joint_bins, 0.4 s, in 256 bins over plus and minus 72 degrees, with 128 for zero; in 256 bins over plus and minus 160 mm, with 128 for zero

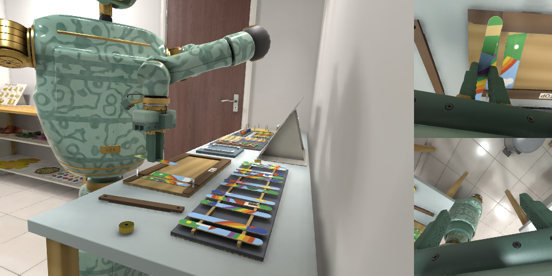R joints 124 52 -93 81 -130 138 158, 529 -355 324, 0 0 -100, 0 -100 0, 110. L joints 111 25 -114 130 109 -82 157, 336 85 81, -1 1 -100, -50 87 1, 17. Torso joints 273. Base. Camera 946 -106 240, -86 48 -16, 48 87 5

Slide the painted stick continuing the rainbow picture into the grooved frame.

128 128 128 128 128 128 128 255 129 124 128 128 128 130 143 29 128 128 128 128
